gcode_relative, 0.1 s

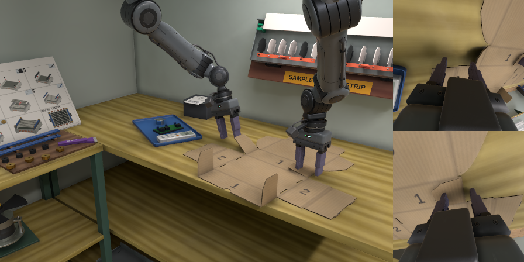R 373 -56 21, 0 -1 -100, 24 -97 1, 54. L 296 243 42, 7 -29 -95, 23 -93 30, 54. Base. Camera -419 -751 512, 47 81 -35, 87 -50 0

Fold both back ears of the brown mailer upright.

T1 G91 G1 X0.0 Y0.0 Z0.0 A0.0 B0.0 C0.0 S54.0
T2 G91 G1 X3.0 Y-13.0 Z3.8 A0.5 B0.1 C-0.1 S53.8
